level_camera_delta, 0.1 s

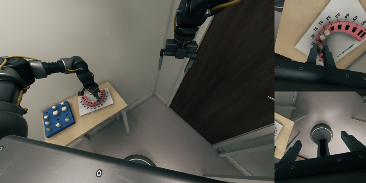R 166 281 371, 0 100 0, 98 0 -18, 110. L -317 603 447, 0 100 0, -81 0 58, 17. Base. Camera 702, 0 77 64, 100 0 0

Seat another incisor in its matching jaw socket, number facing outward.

R499499500 L500508500500500500497 B500500500
